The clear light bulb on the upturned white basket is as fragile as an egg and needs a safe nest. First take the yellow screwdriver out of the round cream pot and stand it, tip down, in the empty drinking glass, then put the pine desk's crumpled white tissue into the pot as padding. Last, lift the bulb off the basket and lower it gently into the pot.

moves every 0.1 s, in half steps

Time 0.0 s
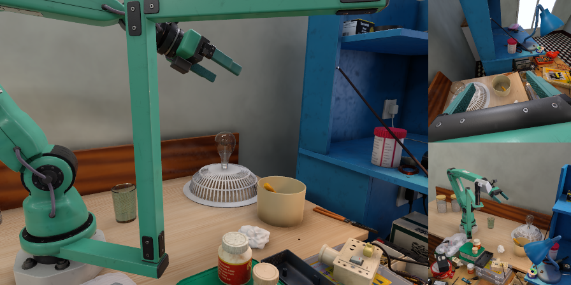C513 R510495412581547535545487412110

R500500500500500500495
R506512501497500505500
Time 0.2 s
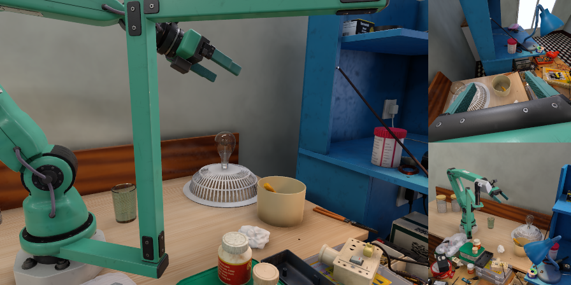C513 R510495412581547535545487412105

R515528506491498510491
R528556512485496517500
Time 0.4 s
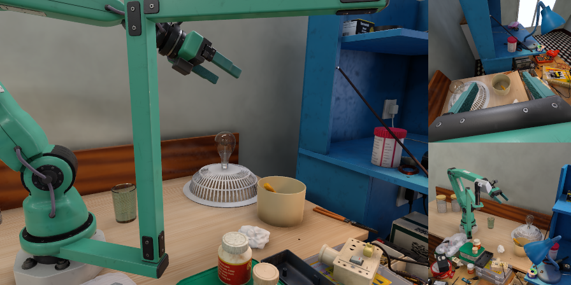C513 R512497412580550534546487412096

R541582518478492526490
R552604522473490533500
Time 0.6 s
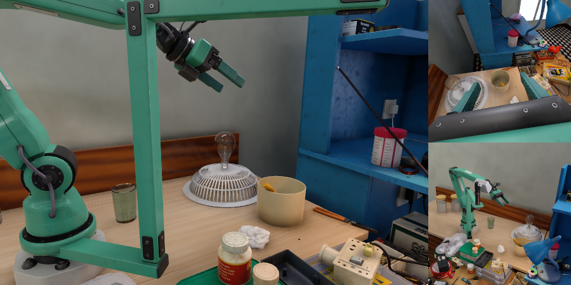C513 R515503414575557532548485414086

R558616523470488537490
R560622522468488540500
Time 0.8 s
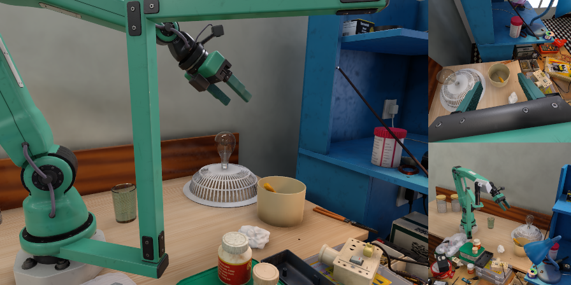C513 R519512416568567529553482417076

R560624522468486542491
R561624524468486542500
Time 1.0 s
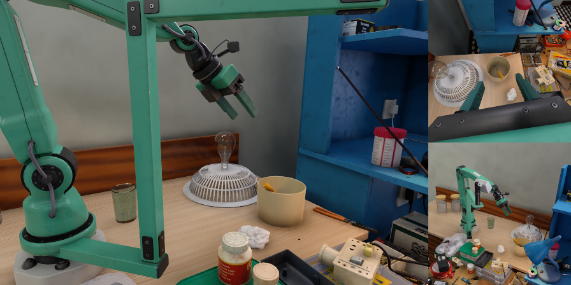C513 R523519417562574526556482419067

R559624525471484543490
R559622525473484543500
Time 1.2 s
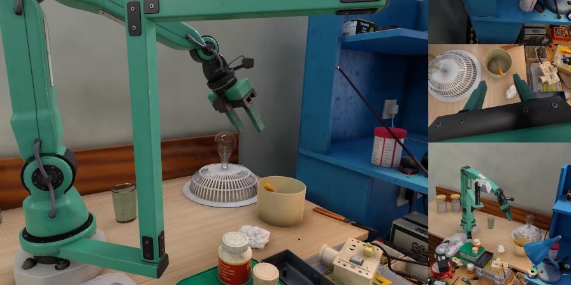C513 R529531419549585521563482424057

R558622523473484543491
R558618523475482543500
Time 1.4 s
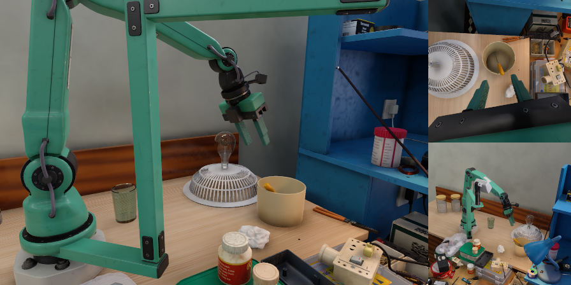C513 R533540421538591516568484428048

R556614521476482540496
R548600519480484536500
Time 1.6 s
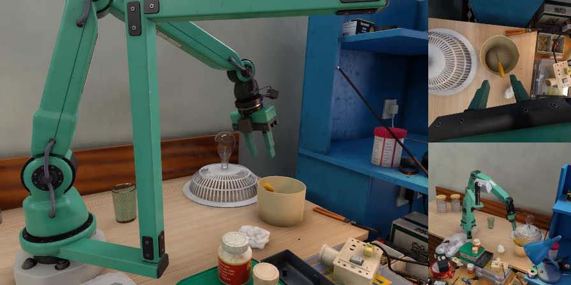C513 R537549423527596512573487433045

R537580514484488529500
R526554510489492520500
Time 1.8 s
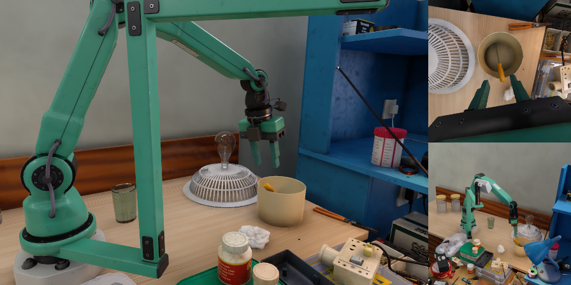C513 R540554424521597509575490435045

hold
hold
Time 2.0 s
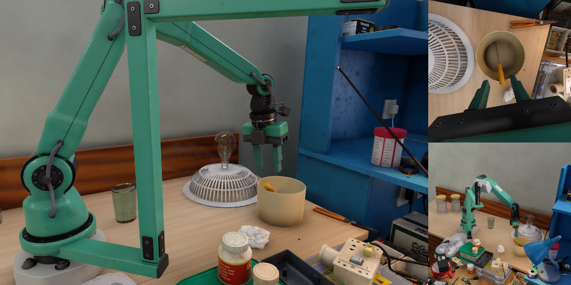C513 R541557425516598507577492437045

R502504502
hold
hold
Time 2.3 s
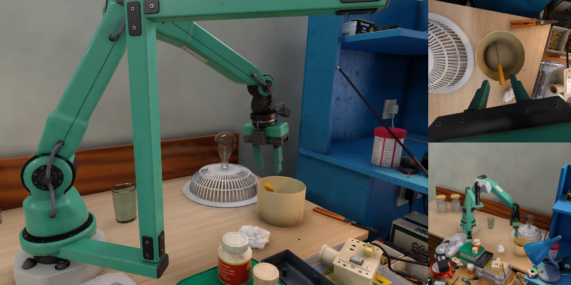C513 R542558425516599507577492437045

R504516501500500500493
R506534501
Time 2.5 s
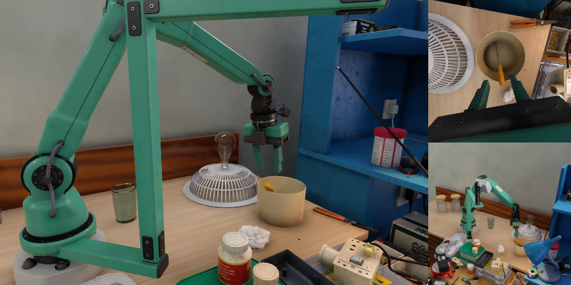C513 R542558425516599507577492437045

R510554500500502500492
R512566500500502500492
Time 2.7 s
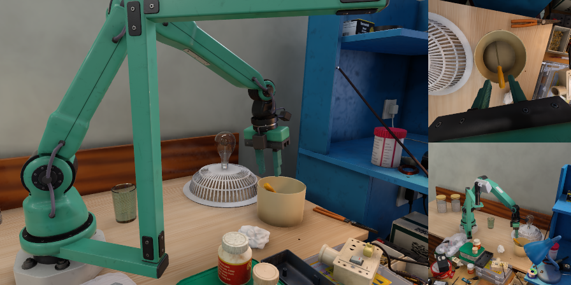C513 R542560425516599507577492437036

R512568502
R512564502
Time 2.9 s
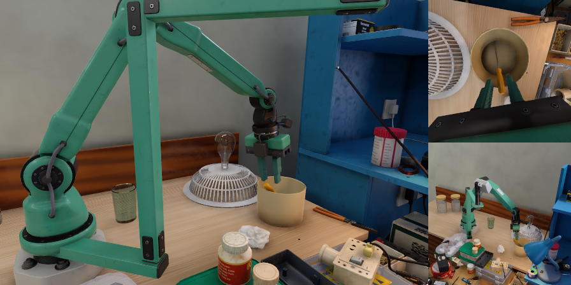C513 R543567425516599507577492436029

R511554502
R509546503
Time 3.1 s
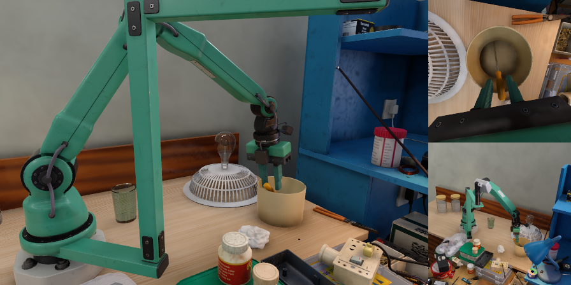C513 R544571425516599507577492436029

R504532501
hold
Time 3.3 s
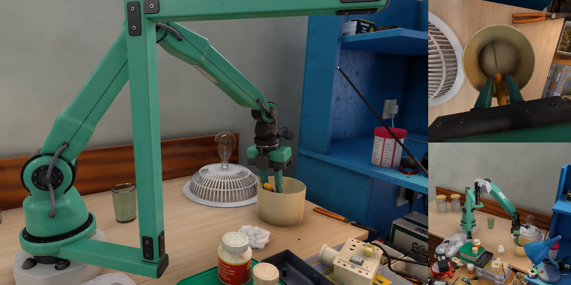C513 R545575425516599507577492436029

hold
R500502500500500500492
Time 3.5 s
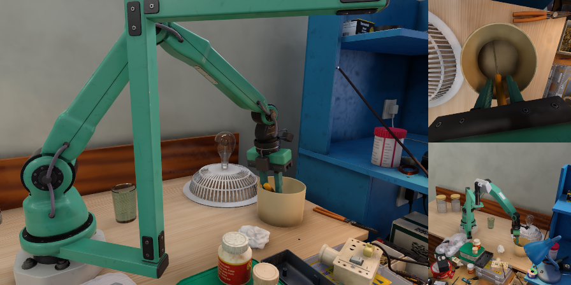C513 R545575425516599507577492436029

hold
R500500500500500500492
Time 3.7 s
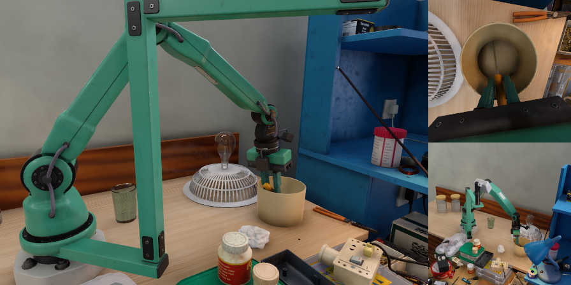C513 R545575425516599507577492436021

R500500500500500500492
hold
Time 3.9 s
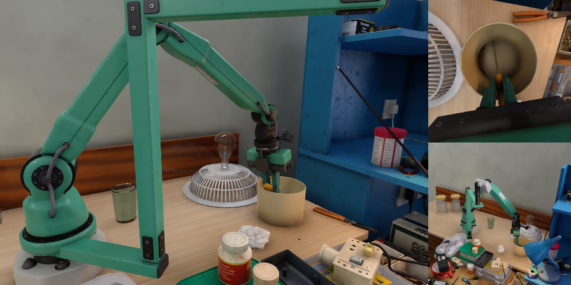C513 R545575425516599507577492436015

R500500500500500500494
hold
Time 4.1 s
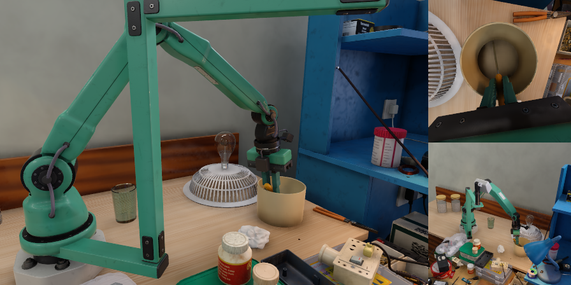C513 R545575425516599507577492436015

R500500500500500500494
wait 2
R495480497
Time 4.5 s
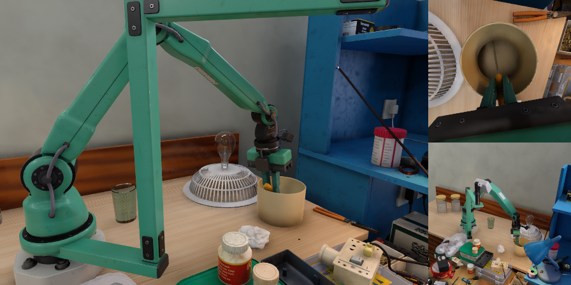C513 R545575425516599507577492436014

R490456491
R486426488500502502500
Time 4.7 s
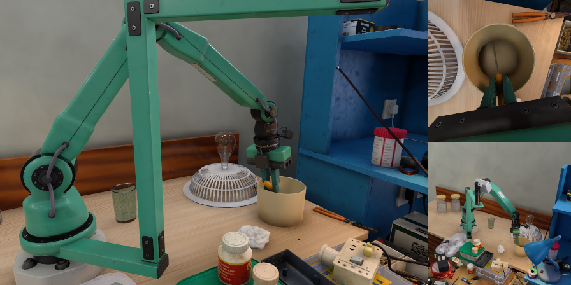C513 R544572425516599507577492436014

R483404485499504504500
R485382484497508509500
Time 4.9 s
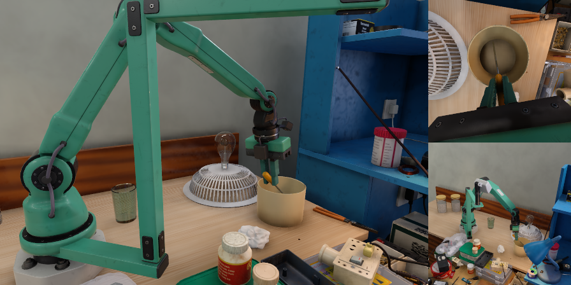C513 R543565423515599506576493435014

R483370485496510513500
R463372486495510517500
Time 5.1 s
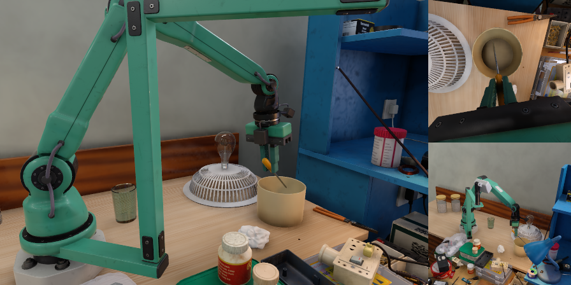C513 R542555422512599505574494433014

R437384486493508519500
R403416488493506517500
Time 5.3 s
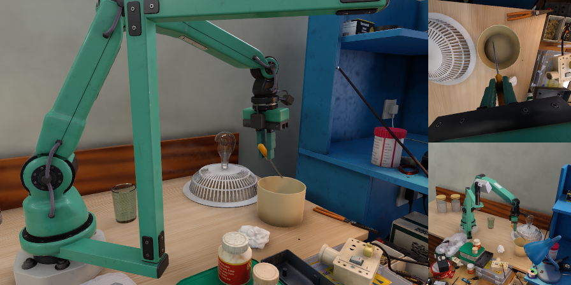C513 R537546421507600503573497432014

R376448488494502515500
R358476489494498515500
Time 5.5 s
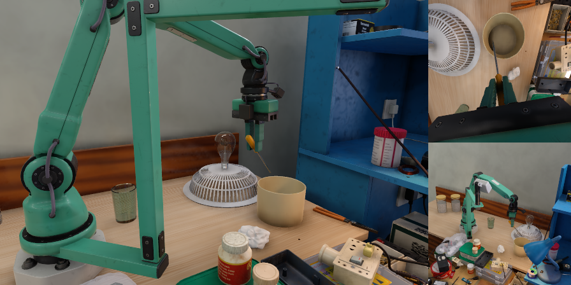C513 R527542420503600501573499431014

R352488488494494513500
R350494488494492513500
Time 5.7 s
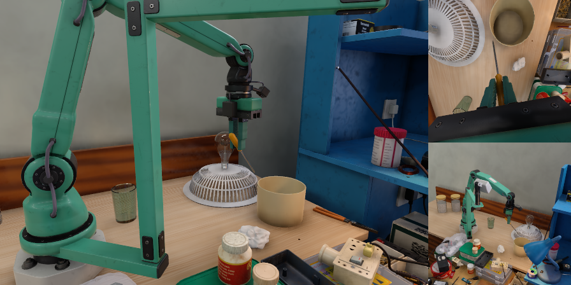C513 R519541420501600500573500432014

R348496487494490513500
R348496487492488513500
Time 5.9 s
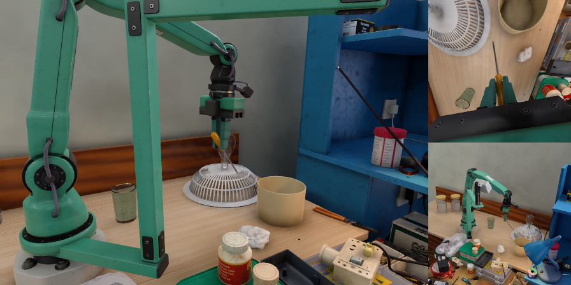C513 R507541419498600499575501434014

R348496487492486513500
R350494486492484511500
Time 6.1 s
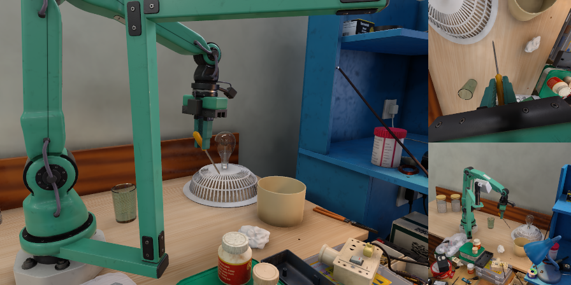C513 R493540417493600496578503437014

R350494486492480511500
R349494484492476511500
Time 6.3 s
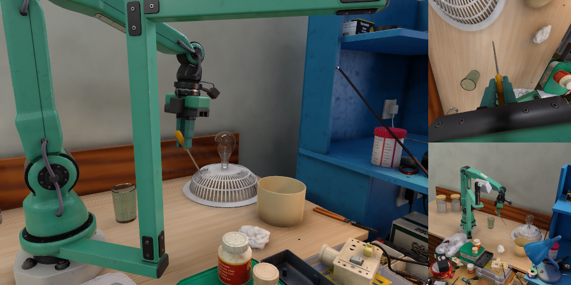C513 R481540416491599494581503441014

R351494484489472510500
R351494482489466510500
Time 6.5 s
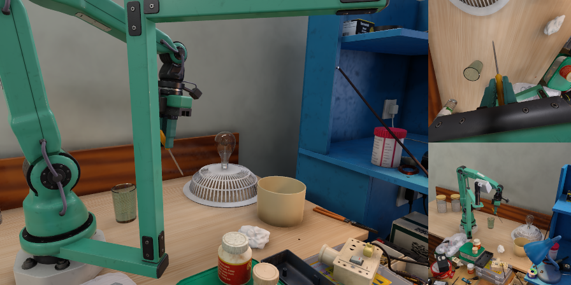C513 R470539415489599490585504447014

R353494482489458510500
R359496481489452508500
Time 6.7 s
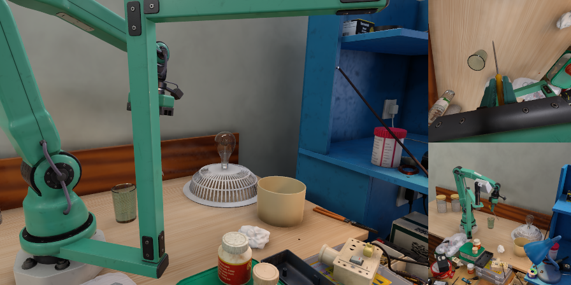C513 R461539415488599488588505454014

R369496481489448508500
R394496481491452506500
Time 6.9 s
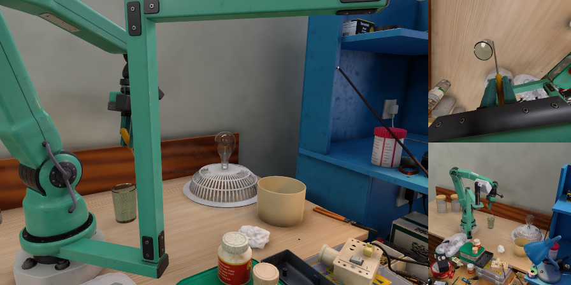C513 R447538413489598482595505469014

R420496485493458505500
R454498489494472503500
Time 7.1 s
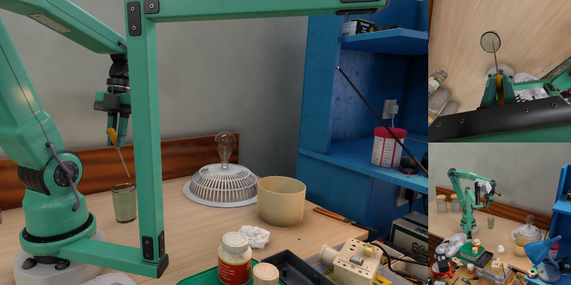C513 R442538412490597479597505477014

R477498494
R491500497
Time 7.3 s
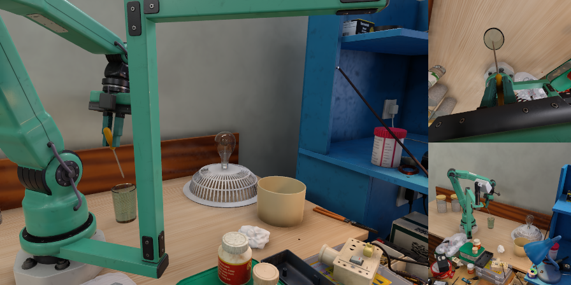C513 R439538411490597478598506483014

hold
hold
hold
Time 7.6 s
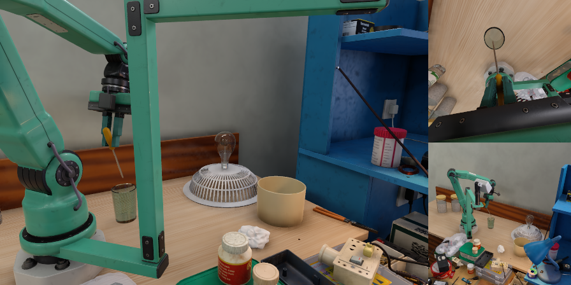C513 R439538411491597477598506484014

R501516504
R501536506
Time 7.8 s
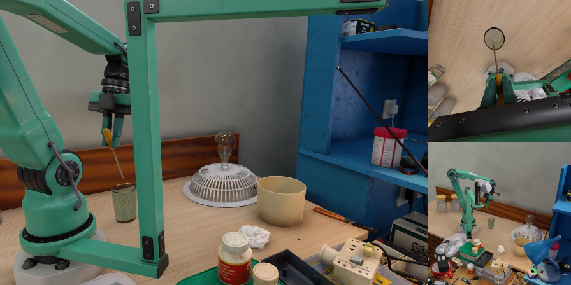C513 R439539412491597477599506484014

R502560510500498500500
R504576512
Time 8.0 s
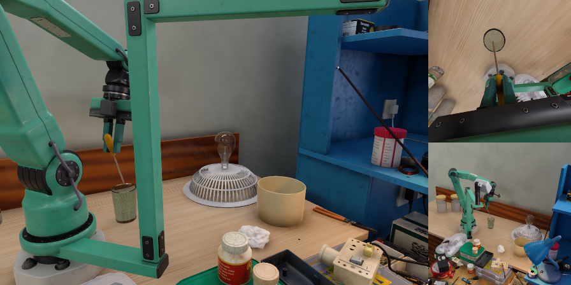C513 R439543412491597477599506484014

R504588513
R504592513
